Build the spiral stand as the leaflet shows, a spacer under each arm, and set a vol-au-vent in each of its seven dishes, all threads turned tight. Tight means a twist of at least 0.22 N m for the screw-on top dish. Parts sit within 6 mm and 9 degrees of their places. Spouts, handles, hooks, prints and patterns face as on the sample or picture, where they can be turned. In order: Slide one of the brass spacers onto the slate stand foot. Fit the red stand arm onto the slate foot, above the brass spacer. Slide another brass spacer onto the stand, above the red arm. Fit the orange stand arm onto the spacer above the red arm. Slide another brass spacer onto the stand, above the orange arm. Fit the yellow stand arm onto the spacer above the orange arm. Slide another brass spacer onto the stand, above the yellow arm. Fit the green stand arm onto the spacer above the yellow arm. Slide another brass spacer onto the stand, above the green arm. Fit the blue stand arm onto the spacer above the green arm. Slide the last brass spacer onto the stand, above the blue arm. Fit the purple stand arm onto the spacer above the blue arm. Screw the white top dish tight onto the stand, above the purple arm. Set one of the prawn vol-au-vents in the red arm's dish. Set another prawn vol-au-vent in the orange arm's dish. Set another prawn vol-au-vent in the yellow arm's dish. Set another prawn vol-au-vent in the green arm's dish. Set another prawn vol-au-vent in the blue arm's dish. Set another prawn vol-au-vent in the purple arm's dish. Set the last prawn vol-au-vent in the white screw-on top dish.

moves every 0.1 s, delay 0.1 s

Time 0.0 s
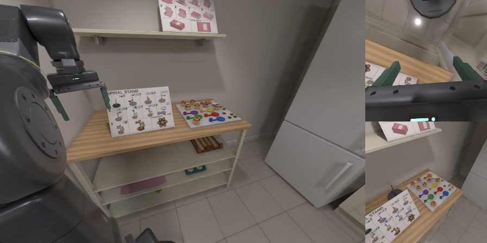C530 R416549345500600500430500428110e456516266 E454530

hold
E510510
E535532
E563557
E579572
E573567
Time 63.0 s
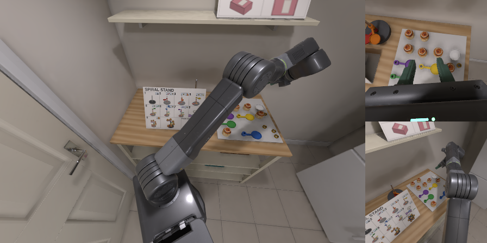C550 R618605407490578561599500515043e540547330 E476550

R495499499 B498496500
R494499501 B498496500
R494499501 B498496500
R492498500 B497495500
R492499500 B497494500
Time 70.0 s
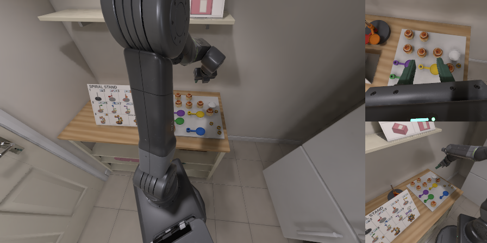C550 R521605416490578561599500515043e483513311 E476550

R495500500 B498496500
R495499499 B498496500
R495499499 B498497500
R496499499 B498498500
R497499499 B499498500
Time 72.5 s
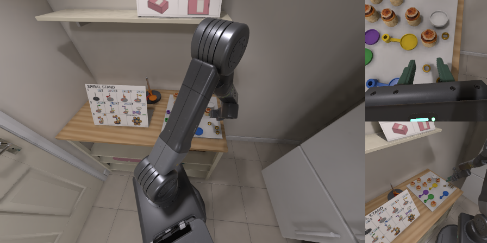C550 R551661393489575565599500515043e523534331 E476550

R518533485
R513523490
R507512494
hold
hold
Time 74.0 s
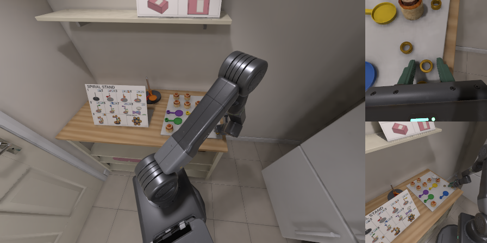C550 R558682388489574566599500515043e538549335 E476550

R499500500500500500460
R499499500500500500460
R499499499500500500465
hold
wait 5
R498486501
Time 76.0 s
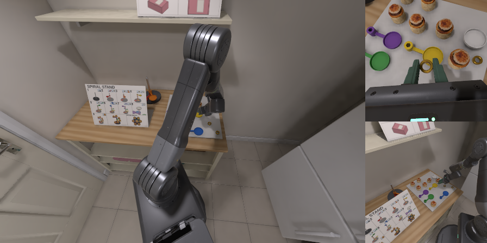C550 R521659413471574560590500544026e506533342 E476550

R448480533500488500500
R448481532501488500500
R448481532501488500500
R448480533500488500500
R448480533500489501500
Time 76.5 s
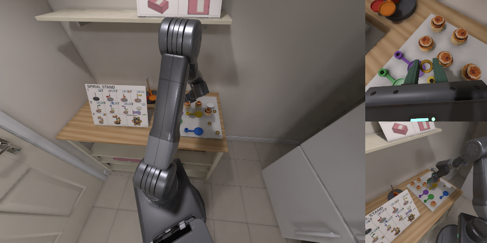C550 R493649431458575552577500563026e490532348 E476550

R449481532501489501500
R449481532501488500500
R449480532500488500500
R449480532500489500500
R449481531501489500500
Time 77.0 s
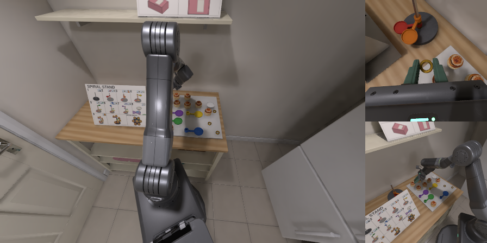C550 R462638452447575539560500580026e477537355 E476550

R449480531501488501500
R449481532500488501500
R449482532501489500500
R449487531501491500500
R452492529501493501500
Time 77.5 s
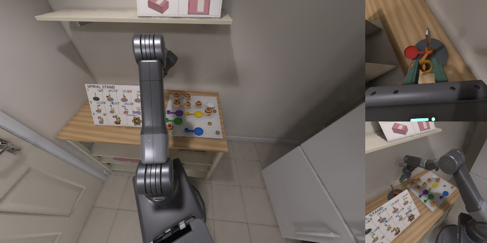C550 R436629468440575528543500591026e464549367 E476550

R463497523500495501500
R476500515500497500500
R488500506501499500500
hold
hold
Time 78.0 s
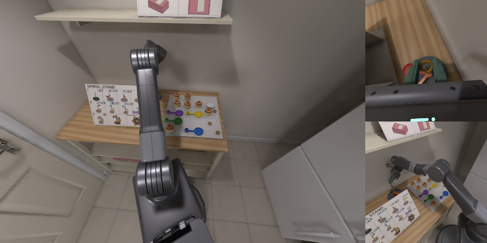C550 R422629478438575524536500593026e459558373 E476550

hold
hold
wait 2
R501499498
hold
hold
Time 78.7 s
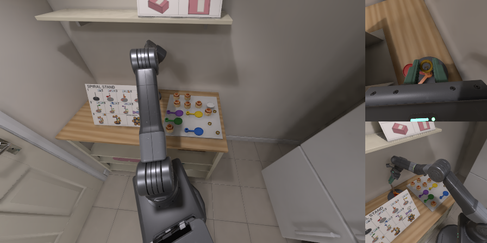C550 R422629478438574524536500593026e459558373 E476550

hold
R499507499
R499515499
R499516499
R500512499
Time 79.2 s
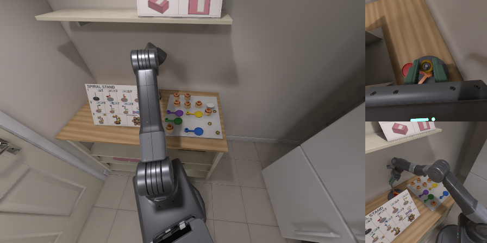C550 R422634478438574524536500593026e459560374 E476550

R500510499
R500512499
R500524498
R501534498
R500540499
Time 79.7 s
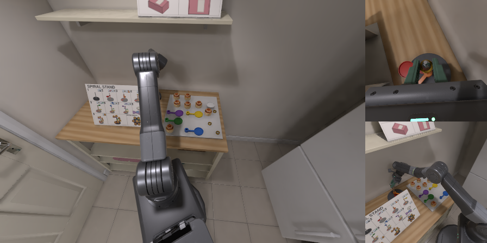C550 R422645478438574524536500593025e458565377 E476550

R500541499
R501535499
R501526499
R501517498
R500508499500500500518
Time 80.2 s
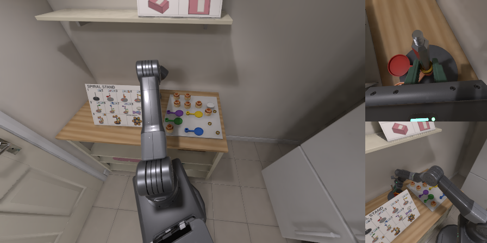C550 R422663478438574524536500593025e458573381 E476550

R500503499
hold
hold
hold
hold
hold
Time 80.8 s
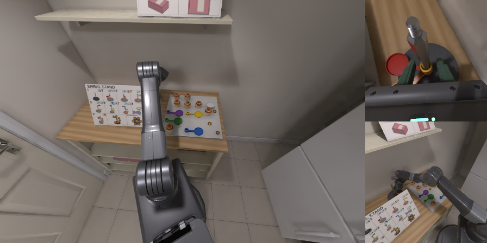C550 R422664478438574524536500593043e458574381 E476550

hold
R499498498
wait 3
R510494495
R522488490
R534486483
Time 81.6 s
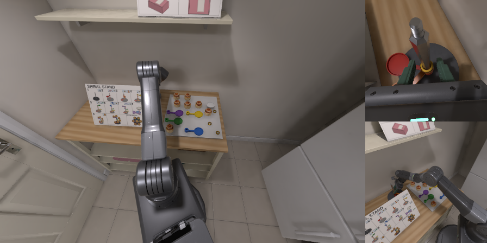C550 R425662476438574524536500593043e461570380 E476550

R541488477
R543493473
R543499470500499500500
R542503469
R542504469
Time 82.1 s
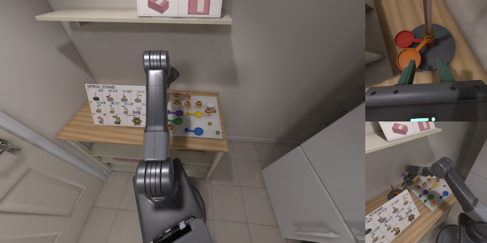C550 R447659463437574524536500593043e474558374 E476550

R542504468
R542504468500499500500
R541504469
R541504469
R542504468
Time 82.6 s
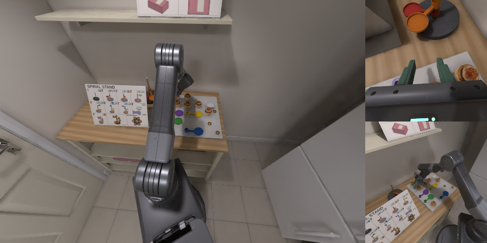C550 R471662446437574524535500594043e487552368 E476550

R542504469500499499500
R541504469
R541506469
R539513471499499500500
R535519474
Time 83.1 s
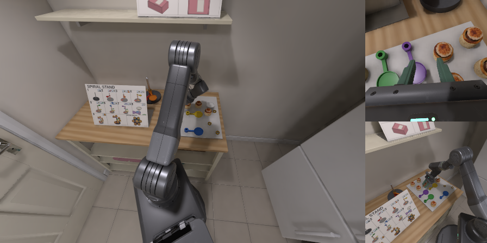C550 R496666428437574523534500594043e502550363 E476550

R526521480
R516517487
R507510493
hold
hold
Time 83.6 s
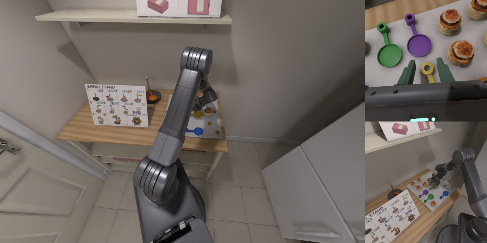C550 R504674422437574522534500594043e508554363 E476550

hold
R499508500
R499516500
R499516500500501500500
R500512499
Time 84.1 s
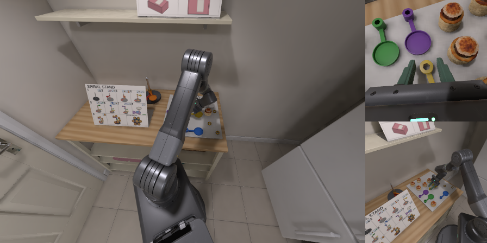C550 R504679423437574522534501594043e509558366 E476550

R500507498
R500504499
hold
hold
R499499499501500500460
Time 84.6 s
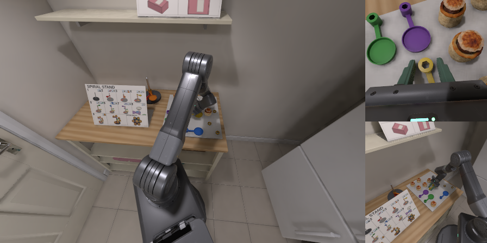C550 R504682423437574523534500594043e510560367 E476550

R499499498501500500460
R500499498500500500460
R500499499500500500471
hold
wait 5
R498486499
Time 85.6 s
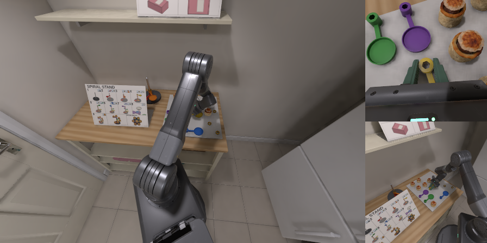C550 R504682423437574523534500594028e510560367 E476550

R496473501
R486466508
R475466516
R466469521
R462472524
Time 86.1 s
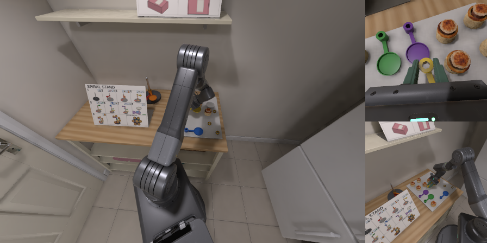C550 R496667428437574523535500594028e500550363 E476550

R460474525
R460474525500501500500
R461474525
R461474525
R460474525
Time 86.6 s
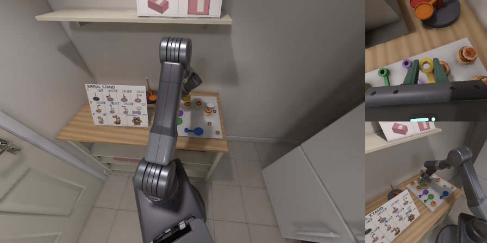C550 R475653442437575523535500594028e486546363 E476550

R460474525
R460474525
R460475525
R460475525501501500500
R460474525
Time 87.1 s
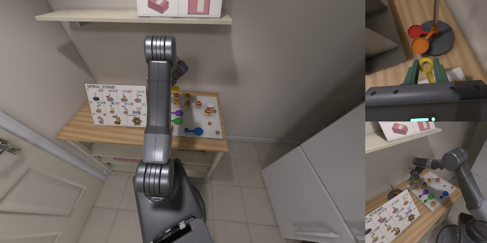C550 R453640457438575523535500594028e474546365 E476550

R460474525
R460476525
R459482526
R459488526
R466495521
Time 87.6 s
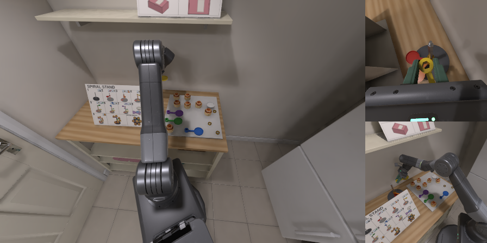C550 R430628472438575524536500593028e462554370 E476550

R476499514500501501500
R488500507
hold
hold
hold
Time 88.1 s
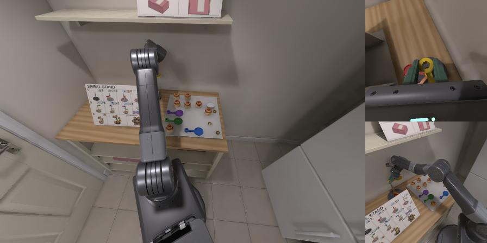C550 R422628478437574524537501593028e459558373 E476550

hold
hold
hold
R501499499
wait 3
R499508498
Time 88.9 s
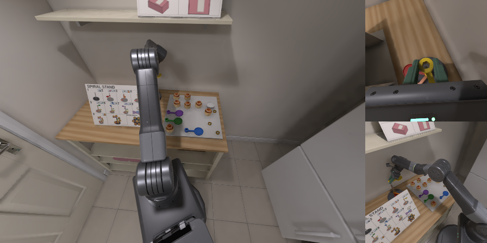C550 R422628478437574524537500593028e459558373 E476550

R498515498
R499516498
R500512498
R500510498
R500512499
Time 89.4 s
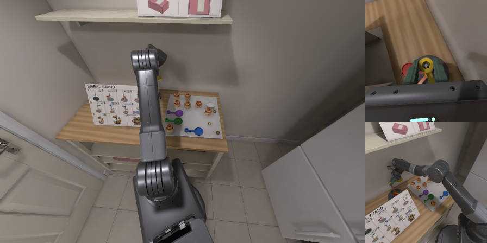C550 R422635478437574524537500593028e459561374 E476550

R500522499
R500530499
R500535499
R500535498
R500531498
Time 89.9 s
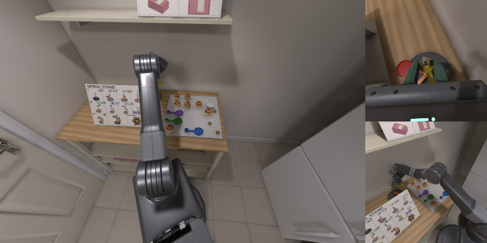C550 R422650478437574524537500593028e458568378 E476550

R500525499
R500516499
R500509498500500499515
hold
R500500499
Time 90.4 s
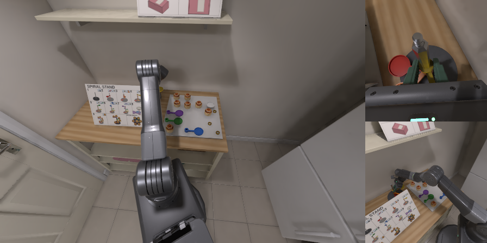C550 R422661478438574524537500593028e458572380 E476550

hold
hold
hold
hold
hold
R510490495
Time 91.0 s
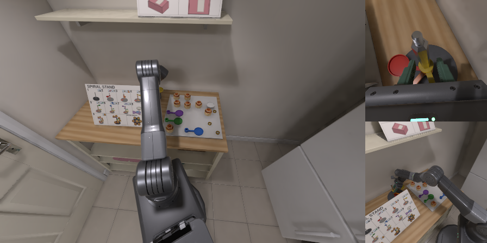C550 R422661478438575524537500593043e458572380 E476550

R521482489
R536479481
R546483473
R551491468
R552500464
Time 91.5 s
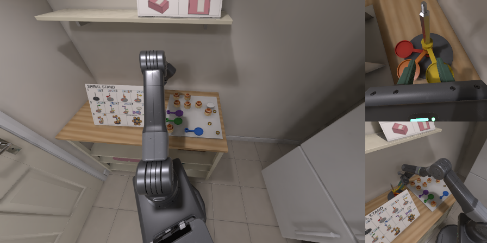C550 R442653467438574525537500593043e469558374 E476550

R553506463
R553507463
R552506463500499500500
R552506462
R552506462
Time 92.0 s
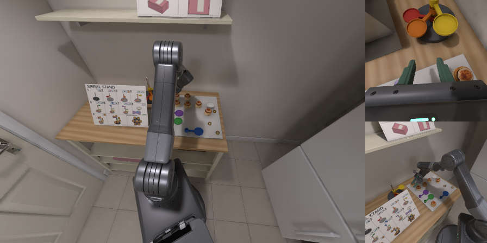C550 R472657447437574525536500593043e486549366 E476550

R552506463
R552506463
R552507463
R552506463
R552506463
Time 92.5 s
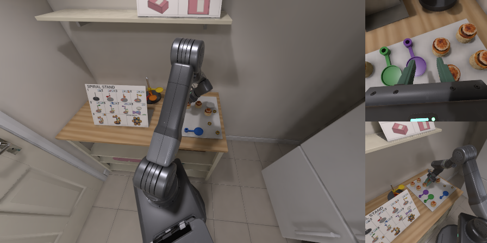C550 R501661427438574524536500593043e503547359 E476550

R552506463
R552506463
R552507463
R552508463
R549514465
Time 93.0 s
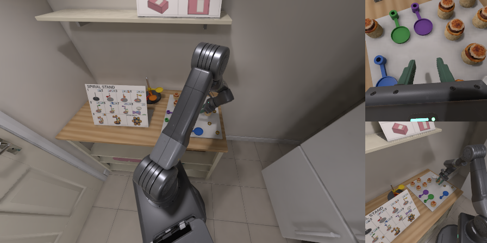C550 R530665407437574524536500593043e522549351 E476550

R543520470
R531522478
R518518487
R507510494
R501503498
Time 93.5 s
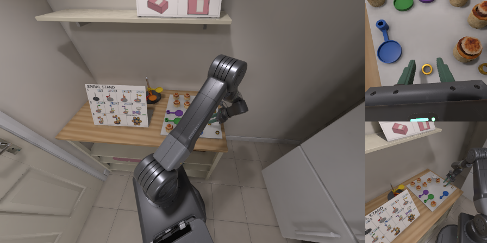C550 R545674396437574524536500593043e533557349 E476550

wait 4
R499499500
hold
hold
hold
R498508500
R498517500
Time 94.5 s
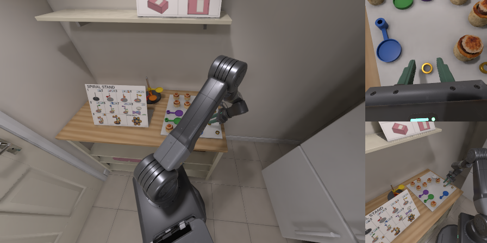C550 R545676397438574524536500593043e533558350 E476550

R499517500
R499512500
R499507499
R499504499
R500502499
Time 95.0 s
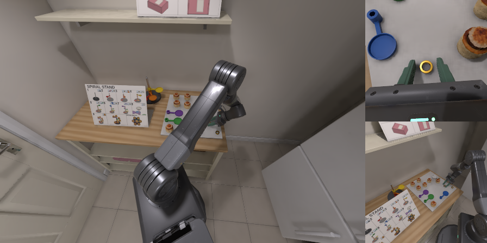C550 R544682397437574524536500593043e535562352 E476550

hold
hold
R499499499500500500460
R499499499500500500460
R499499500500500500460
R500499500500500500461
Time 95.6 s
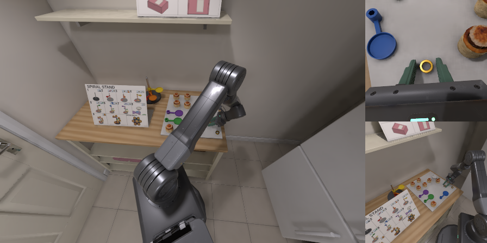C550 R545682397437574524536500593025e535563352 E476550

hold
hold
R499499499
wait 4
R498486500
R495474502
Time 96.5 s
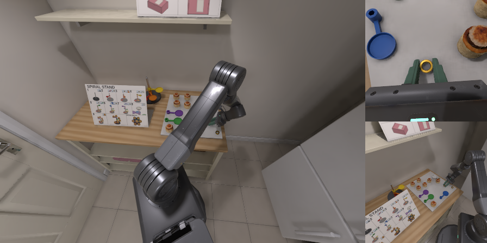C550 R544680397437574524536500593025e534561351 E476550

R485470508
R473471517
R461474525
R452478530
R448479532
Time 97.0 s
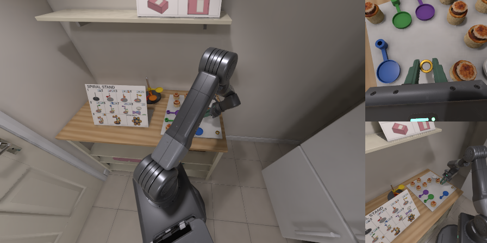C550 R528666408438574524536500593025e520550352 E476550

R449479533
R450479532
R450479532
R449478532
R449478532
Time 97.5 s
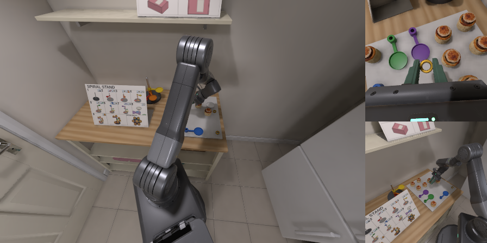C550 R500655426438574524536501593025e501543357 E476550

R450478532
R450479531
R449479531
R449478532
R450478532
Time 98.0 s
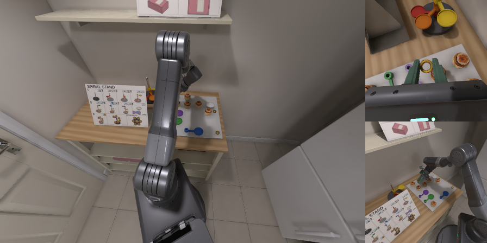C550 R469642447438575524536501593025e485542360 E476550

R450479531
R450479531
R449479532
R449479532
R449480531
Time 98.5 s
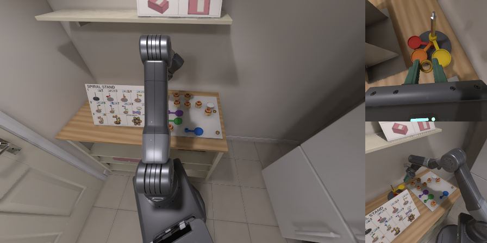C550 R444632463438575523536501593025e470547365 E476550

R450485531
R453491530
R463497523
R475500514
R488500506
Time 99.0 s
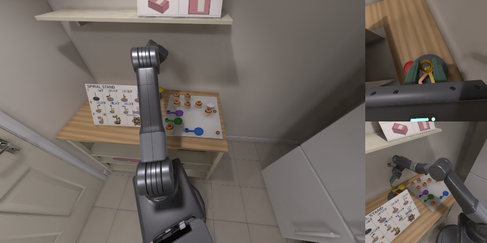C550 R422628477438575524536501593025e459558373 E476550

hold
hold
hold
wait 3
R501499498
hold
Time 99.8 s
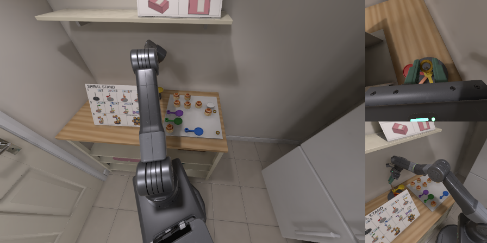C550 R421628478437574524536500593025e459559373 E476550

hold
hold
R499506498
R499514498
R499515499
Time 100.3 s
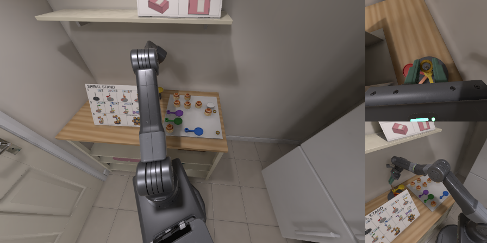C550 R422632478437574524536500593025e459560374 E476550

R500511499
R500509498
R500510498
R500515499
R500522499
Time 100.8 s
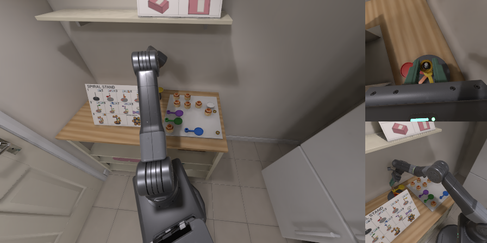C550 R422639478437574524536500593025e459562375 E476550

R500529499
R500533499
R500529498
R500520498
R500512498
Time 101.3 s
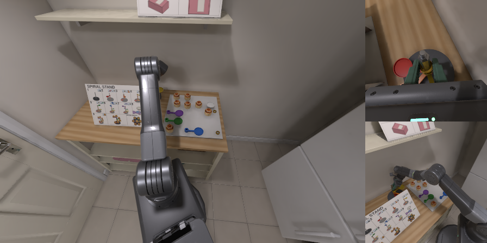C550 R422655478437574524536500593025e458569379 E476550

R500506499500500500518
R500502499
hold
hold
hold
